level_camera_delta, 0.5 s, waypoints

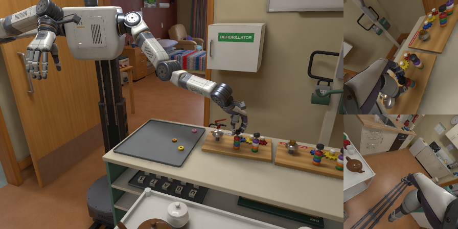R -429 191 868, 0 100 0, -4 0 -100, 96, tips 15 -12 123, 21 106 124, 4 106 125, -13 107 122, -28 104 102. L 295 522 1035, 0 100 0, -83 0 -56, 29, tips 15 -24 125, 24 -69 125, 7 -69 125, -10 -40 66, -21 -40 59. Base. Camera 640, -1 39 92, 100 2 0

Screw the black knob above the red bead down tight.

R500500499 L500500499500500500477t501484496i499508498m500508497r500500497l501501498 B500500500
